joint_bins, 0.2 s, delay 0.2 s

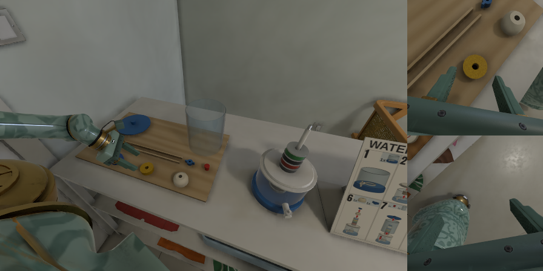R joints 21 79 -55 120 76 -72 74, 296 -386 736, 0 0 -100, -13 -99 0, 110. L joints 77 110 -104 110 -64 41 -85, 317 489 855, 40 -40 -83, -70 -71 0, 61. Torso joints 296. Base. Head 36 42. Camera 150 49 1338, 60 44 -67, 59 -81 0

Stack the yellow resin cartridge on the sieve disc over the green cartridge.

128 128 128 128 128 129 128 255 127 118 120 125 133 113 132 142 128 128 128 128 128 128
